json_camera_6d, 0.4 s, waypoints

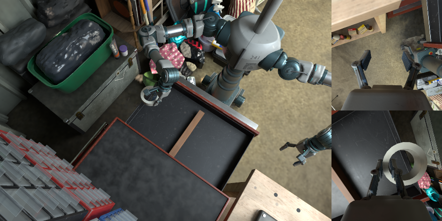R -59 -50 1169, -36 50 78, -52 -81 28, 19. L 608 226 1090, -31 51 80, -57 -77 27, 80. Base. Camera 2055, 1 -34 -94
{"right": {"position": [-0.059, -0.050, 1.169], "rotation": [-0.775, 0.305, -0.554, -0.517, -0.810, 0.277], "gripper": 0.019}, "left": {"position": [0.608, 0.226, 1.090], "rotation": [-0.756, 0.376, -0.536, -0.575, -0.773, 0.268], "gripper": 0.080}, "base": [0.000, 0.000, 0.000]}

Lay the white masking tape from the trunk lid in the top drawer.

{"right": {"position": [0.010, 0.011, 1.176], "rotation": [-0.774, 0.307, -0.553, -0.521, -0.806, 0.282], "gripper": 0.000}, "left": {"position": [0.607, 0.226, 1.091], "rotation": [-0.752, 0.380, -0.539, -0.581, -0.768, 0.269], "gripper": 0.080}, "base": [0.000, 0.000, 0.000]}
